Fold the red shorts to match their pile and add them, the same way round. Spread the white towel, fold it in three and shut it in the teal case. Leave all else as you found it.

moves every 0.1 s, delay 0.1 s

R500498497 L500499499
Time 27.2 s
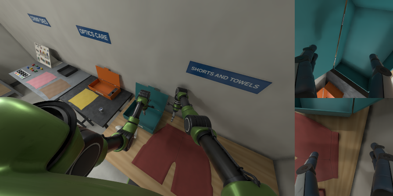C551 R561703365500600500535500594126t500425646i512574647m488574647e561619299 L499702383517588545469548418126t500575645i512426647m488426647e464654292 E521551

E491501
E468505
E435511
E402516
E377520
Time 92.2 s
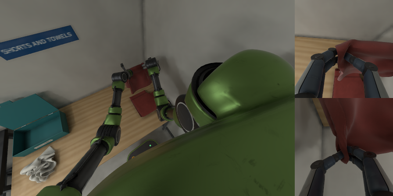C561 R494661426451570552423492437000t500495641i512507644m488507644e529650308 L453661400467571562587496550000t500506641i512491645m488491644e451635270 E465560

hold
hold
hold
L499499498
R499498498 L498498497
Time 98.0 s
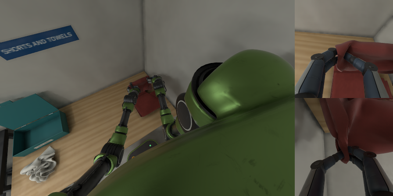C560 R505686410445555562423495436000t500495641i512507644m488507644e537657279 L463686383461556573587497549000t500506641i512491645m488492644e455649249 E465560

hold
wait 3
R501499498 L501499498
R503501494499500499500 L503501495499500499500
R505503490 L505503491498500499500
R508506485498500498500 L508507485497500498500
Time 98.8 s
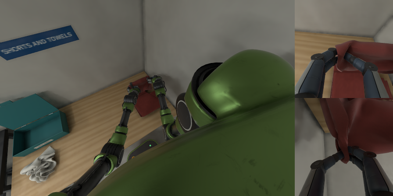C560 R505686410445556562423495436000t500495641i512507644m488507644e537657278 L464686383461556573587497549000t500506641i512491645m488492644e455649249 E465560

R510510482497500498500 L510509481497500498500
R513513478496500497500 L512513477496500497500
R514515475495500497500 L514515475495500497500
R515517473494500497500 L515517474495500497500
R516518473494500497500 L515518474495500497500
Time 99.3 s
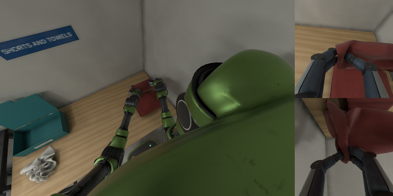C560 R509691403447560560423494437000t500495641i512507644m488507644e538657273 L468691376463561570587497549000t500506641i512491645m488492644e455651244 E465560

R516519474494500497500 L515519474495500497500
R515519474495500496500 L516520473494500496500
R514520474494500496500 L515520474494500496500
R514521475494500496500 L515521474494500496500m500518491
R514522475494500496500 L514522475494500496500
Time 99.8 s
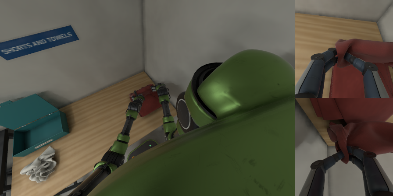C560 R516699393450567554423493437000t500495641i512507644m488507644e539657265 L474699366466568565587496549000t500506641i512491645m488492644e455653238 E465560

R514523476494500496500 L514523476493500496500
R514524476493500496500 L513524476493500496500
R514524477493500496500 L514523477493500496500
R513523477493500495500 L513524477493500496500
R513524476494500495500 L513524477493500496500
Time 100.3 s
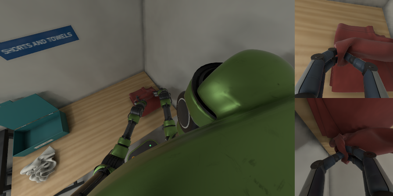C560 R521709384453574548422491438000t500495641i512507644m488507644e539656260 L480709357470575559587496550000t500506641i512491645m488492645e455654234 E465560

R514524476493500495500 L513524476493500496500
R514523476493500495500 L514523476493500495500
R513520478493500496500 L513520477493500495500
R511518480494500496500 L512518480494500496500
R510515483495500497500 L510515483495500497500
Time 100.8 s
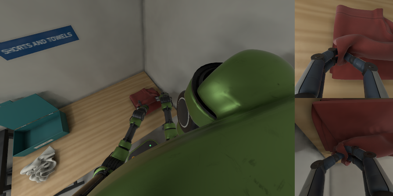C560 R527719375458581540422490439000t500495641i512507644m488507644e539656256 L485719348474582551586496550000t500506641i512491645m488491645e455655232 E465560

R508512486496500497500 L508512486496500497500
R505507490 L504507490
L502503494
hold
hold
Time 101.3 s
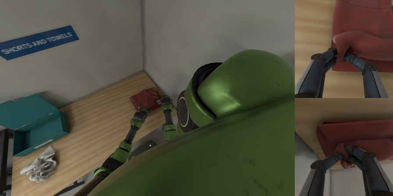C560 R530724370461585536421490439000t500495641i512507644m488507644e538655255 L488723343477585547586496550000t500506641i512491645m488492645e455655230 E465560

L500500498
hold
R500499498499500499500 L500499498499500499500
R501499497497500498500 L501499497497500498500
R502498496495500497500 L502499496495500497500
R503498495492500495500 L502499494492500496500
R503498495491500494500 L503498494490500494500
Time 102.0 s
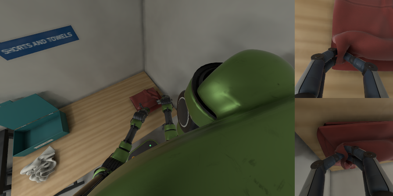C560 R530724369462586534421489439000t500495641i512507644m488507644e539655255 L489724343479587544586495550000t500506641i512491645m488492645e455655231 E465560

R503498494490500494500m500483492 L503498493489500494500
R503499494489500493500 L503498494489500493500
R503499494489500493500 L503499494489500493500
R503499495489500493500 L502499495489500493500
R503499495488500493500 L502500495489500493500
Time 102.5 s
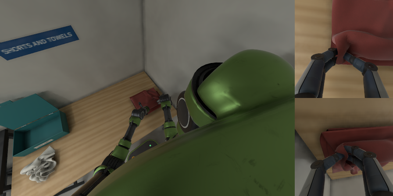C560 R531724367470593522420488441000t500495641i512507644m488507644e539656259 L490724341486594532586495551000t500506641i512491645m488492645e455654234 E465560

R502500495488500493500 L502500495489500493500
R501500496489500493500 L501500496489500493500
R501501496489500493500 L501501496489500493500
R501501497489500493500 L501502496489500493500
R501502497490500493500 L500502497490500494500
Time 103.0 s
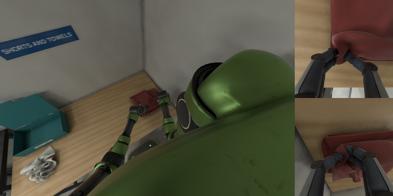C560 R533724365479598507419487443000t500495641i512507644m488507644e539657266 L491724339496598517585495552000t500506641i512491645m488491645e456653238 E465560

R501501498492500495500 L500502497491500495500
R501501498494500496500 L500501497494500496500
hold
R500500498 L500500497498500499500
L500499498
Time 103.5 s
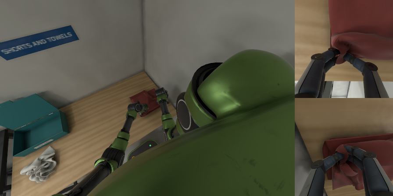C560 R533725364486599496418486444000t500495641i512507644m488507644e539657272 L492725338502600506585495553000t500506641i512491645m488491645e456651243 E465560

hold
hold
R501500497 L501500497
R502500495499500499500 L502500495
R504501493 L503501493499500499500
R505501492498500499500 L504501491498500499500
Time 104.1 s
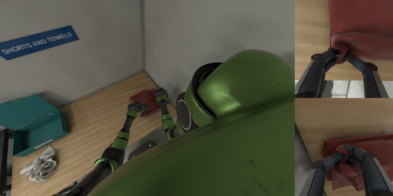C560 R533725364486599495418486444000t500495641i512507644m488507644e539657272 L492725337503600505585495553000t500506641i512491645m488491645e456651243 E465560

R505501491 L504502491
R505501491498500499500 L505502491498500499500
R505501492 L504502491
R504501493 L503501492499500499500
R504500496t500512494i500489495m500489495 L502500494t500487494i500513494m500513494
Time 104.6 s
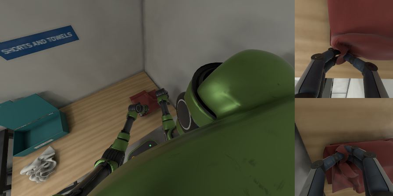C560 R535726361487599493418486445000t500495641i512507644m488507644e539657270 L494726335504600503585495553000t500506641i512491645m488491645e456652242 E465560

R503499498t500498501i500501500m500501500 Lt500501501i500501499m500501499
R503498499t500487504i500510502m500509502 Lt500512504i500492501m500492501
R503498500t500486505i500510503m500509503 L500499498t500513505i500491502m500491501
R503498501t500482504i500513502m500513502 L500498499t500517504i500487502m500488501
R502497501t500492502i500507501m500510502 L500497500t500512503i500493501m500493501
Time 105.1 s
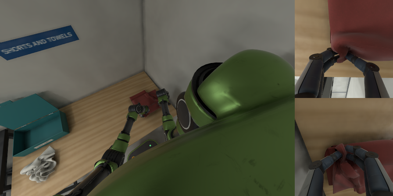C560 R537726361488599493418486445011t500486644i512514646m488514646e539657270 L494726333504600503585495553011t500514644i512486646m488486646e456652241 E465560

R502497501t500494500i500507500m500512501 L500497500t500513501i500494500m500494500
R502497501m500510501 L500497500t500510500i500496500
Rt500496500i500505500m500511500 L500497499t500511500i500495500m500495500
R502498501m500508499 Lt500507499
R501498500m500502499
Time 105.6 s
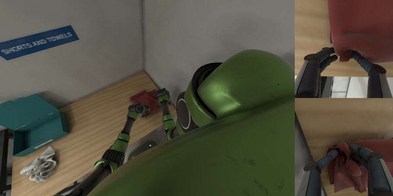C560 R538725361488599493418486445034t500475646i512524647m488529647e539657270 L494725334504600503585495553038t500531646i512477647m488476646e456652241 E465560

Rm500498500 Lt500500499m500499500
Rm500495500 Lt500498500
Rm500495500 Lt500497500
Lt500496500
Lt500495500
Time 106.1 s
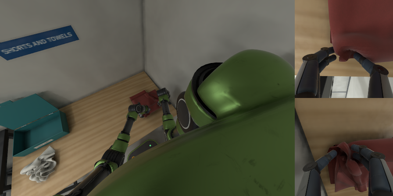C560 R538725362488599493418486445036t500474646i512526647m488528647e539657271 L494725334504600503585495553041t500533645i512474647m488474647e455652241 E465560

hold
Lt500497500
hold
Li500499500
R500496499t500499500i500501500 L499496499
R499491500500501499500 L499490500500500501500t500501500m500499500
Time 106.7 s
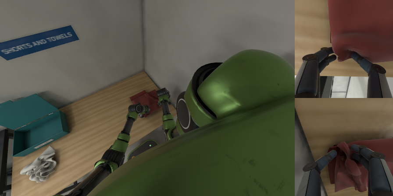C560 R538725362488599493418486445035t500474646i512526647m488527647e539657271 L494725334504600503585495553036t500527645i512474647m488474647e455652241 E465560

R497484502501501498500t500498500m500501500 L497484502499500502500i500499500
R495478505501502497500t500499500m500499500 L496479504
R493476507502502497500t500498500i500502500m500501500 L495476506498500503500t500501500i500499500m500498500
R491476509502503497500 L493476508498500503500i500499500
R489478510502502497500 L491478510m500499500
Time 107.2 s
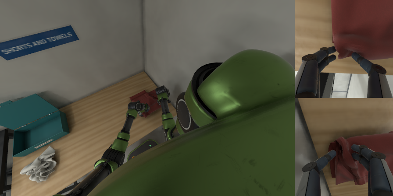C560 R536718364491599494416489446038t500471646i512527647m488527647e538657272 L493718335502600501585498553039t500528645i512473647m488473647e456652242 E465560

R487480511m500501500 L490482512
R485482513501500498500 L488485514
R482484515501500498500 L486486517
R481487516 L485489519
R479489517 L483491521
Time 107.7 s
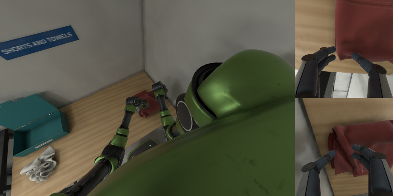C560 R531711369494600496415493447040t500471646i512528647m488528647e538657277 L488711341500600500585500553039t500529645i512472647m488472647e455650246 E465560

R480492516501500499500 L484493520
R482494514501500499500 L486495517
R487496510 L490497512
L494498506
hold
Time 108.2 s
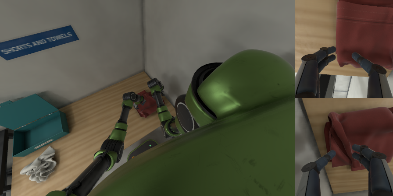C560 R524708375495600497415494447040t500471646i512528647m488528647e535657284 L483709348500600500585500553039t500529645i512472647m488472647e455647253 E465560

hold
hold
R495500503 L496501503
R489502507t500501500i500499500 L492502508
R482504513 L487504515
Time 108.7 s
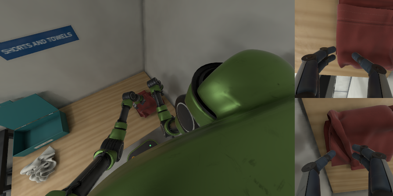C560 R523708376495600497415494447040t500471646i512528647m488528647e535656285 L482710350500600500585500553039t500529645i512472647m488472647e454646254 E465560

R477506517m500499500 L483505521i500501500m500501500
R473506521 L480506524t500499500
R472507522500500501500t500501500i500499500 L478506525500500501500t500499500
R471506522 L478506525m500501500
R472506521m500499500 L478506525i500501500
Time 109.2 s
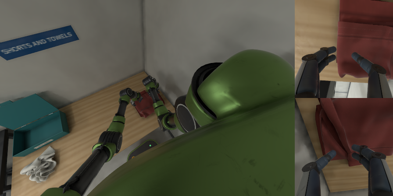C560 R515711383495600497415494447038t500472646i512527647m488527647e531655294 L476712357500600500585500553038t500528645i512473647m488473647e453641263 E465560

R472506521 L478506525
R473506521 L479506524
R476506518 L481505521
R480504514500500501500 L485504516
R487502509 L490501509
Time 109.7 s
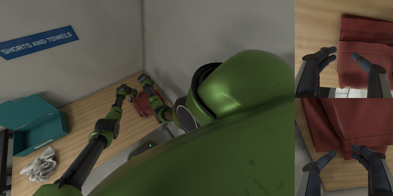C561 R503714392495600497415494447037t500472646i512527647m488526647e525651305 L467715369500600500585501553037t500528645i512474647m488473647e450629277 E465560

hold
R498499500
hold
R500499498
L500499498
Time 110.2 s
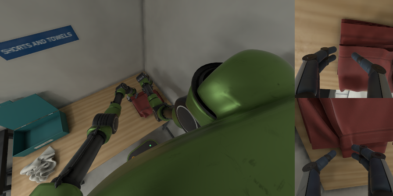C560 R500715394494600497415493447037t500472646i512527647m488526647e523649308 L465716371499600500585501553037t500528645i512474647m488473647e449624282 E465560

hold
hold
hold
R500502497t500502500i500498500m500499500 L500501496502500501500t500498500i500502500m500502500
R500505495501500499500t500503500i500496500m500497500 L501503493505500503500t500494499i500505499m500505499
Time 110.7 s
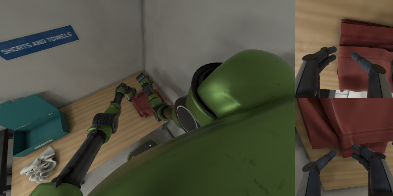C561 R500715394494600496415493447037t500472646i512527647m488526647e523649308 L465716371499600500585501553037t500528645i512474647m488473647e449623282 E465560

R500510493501500498500t500506498i500495499m500496499 L501507490508500505500t500498500i500502500m500502500
R500513491501500498500t500504500i500496500m500497500 L501510488511500506500t500492498i500507498m500507498
R500514492501500498500t500505498i500496499m500497499 L501512489513500507500t500499500i500501500m500502500
R501514494501500498500t500510497i500492498m500493498 L501512490513500507500t500495499i500504499m500504499
R501514496t500499500i500500501m500499500 L501512493510500506500t500503501i500498501m500498501
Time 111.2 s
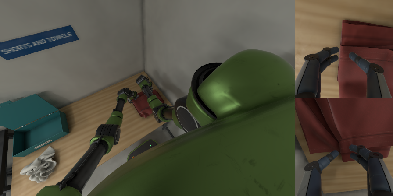C560 R501719392496600497415495447027t500478645i512522646m488523646e523650306 L465719368493599511585500553025t500521644i512479646m488479646e451635271 E465560

R500514497501500499500i500502501 L500512496t500502501i500499501m500499501
R500513499 L500512498
R500512499t500498501 L500512498
R500510499 L500509498
R500508499 L500507498
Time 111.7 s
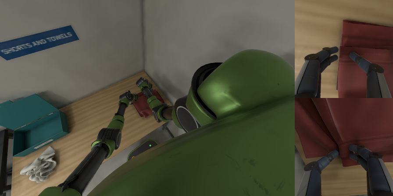C560 R501725392497600498415497447027t500477645i512521647m488521646e523650307 L465725367488597519585500553028t500523645i512478647m488478647e452638266 E465560

hold
Ri500501500
Rm500501501
hold
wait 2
Ri500502500 L499501498501500497500
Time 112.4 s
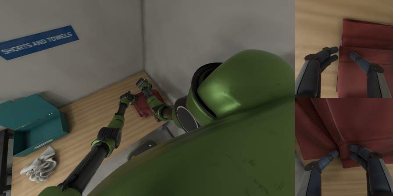C560 R501727392497600498415497447026t500477645i512521646m488521647e523650307 L465726367488597519585500553028t500523645i512478647m488478647e452638268 E465560

R499501498i500502501 L499502498503500495500
R499502498 L499503498t500500501
Rt500502500i500499501m500498500 L499502499t500497501i500502500m500502500
Rt500507498i500496499m500494498 L500502499t500496499i500504499m500504499
R499502498t500515494i500490497m500488496 Lt500496500i500504500m500503500
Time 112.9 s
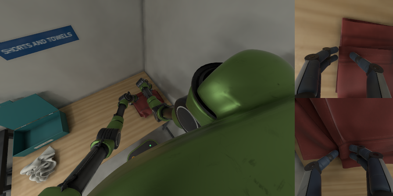C560 R501727392497600498415497447026t500478645i512521646m488521647e523649308 L465727367492597521585495553027t500523646i512478647m488478647e451638267 E465560

R499502498t500524489i500482494m500481493 L501500499t500493498i500505499m500504499
R499501498t500523488i500480492m500481492 L501500500t500484494i500511496m500511496
R499500497t500517491i500482493m500485494 Lt500474488i500518493m500519493
R498500497i500485494m500485494 L500500499t500472485i500520491m500520491
Rt500513494 L500499498500500500500t500478488i500515494m500515494
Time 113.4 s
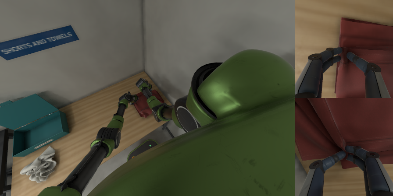C560 R500727392497600498415497447000t500496638i512510643m488509643e522649307 L466728368493597522585495553004t500511642i512490643m488490643e451638268 E465560

R499500497t500514494i500485494 L500499498m500513495
R499500497t500515493i500485494m500485494 L500499499
R498500497i500484493m500484493 Lt500480489i500513494m500514494
Rt500515492i500483493m500483493 L500499500i500513494
R498501497t500516491m500483492 L501500499
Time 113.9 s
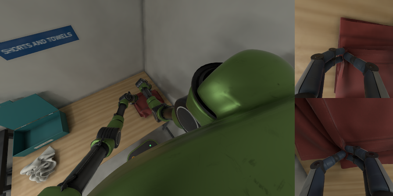C560 R499727391497600498415497447000t500496640i512510644m488509644e522650307 L466727368493597522585495553000t500507641i512494643m488492643e451637268 E465560

hold
Ri500483492m500483492
hold
L500499499
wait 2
R500498498 L500496498501500500500
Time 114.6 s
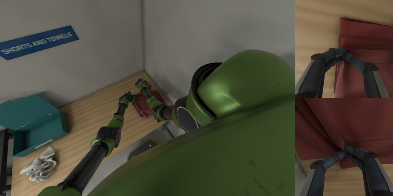C560 R499727391497600499415497447000t500495640i512509644m488508644e522650307 L467728368493597522585495553000t500507641i512494643m488492643e451637269 E465560

R499495498 L499493498502500501500
R499491498 L499490499
R499488499t500517491 L499488500503500502500
R498487501m500483492 L498487501504500502500
R497487503 L498488501504500502500
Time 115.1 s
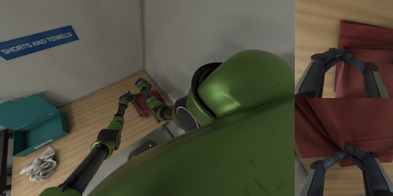C560 R499725391497600498415497447000t500495640i512509644m488508644e522650306 L466725368491597524585495553000t500507641i512494643m488492643e451639266 E465560

R496490505i500482492m500482491 L497489504504500503500
R495493507 L496493506504500503500
R494495509t500517490 L494495509505500503500
R492496511 L492496511505500503500
R491496513 L491497512505500503500
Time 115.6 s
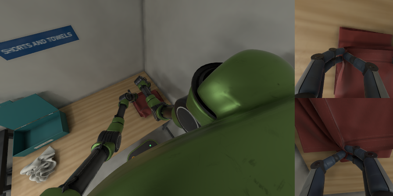C560 R497722394497600498415497447000t500495640i512509645m488508645e521649309 L465722371487595530585495552000t500507641i512494643m488492643e451641264 E465560

R491497513 L491498512504500502500
R491498512 L491499512504500502500
R492500511 L492500511
R493503511 L492503510502500501500
R494506510 L493504510
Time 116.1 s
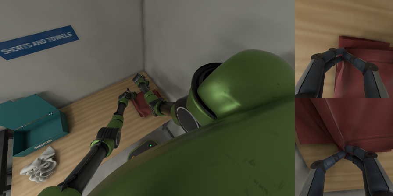C560 R494722399497600498415497447000t500495640i512509645m488508645e518645315 L461722377485593534585495552000t500507641i512494643m488492643e451638268 E465560

R494507508 L494506508501500501500
R495508506 L495507507
R496507505 L496507505
R497506503 L496505503501500500500
R498503502
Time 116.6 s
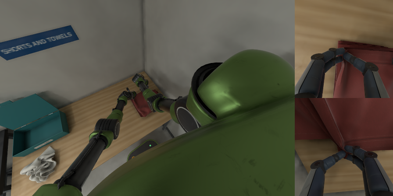C561 R492725402498600498415497447000t500495640i512509645m488508645e515641320 L460725380484592535585495552000t500507641i512494643m488492643e451629277 E465560

hold
hold
hold
hold
hold
hold
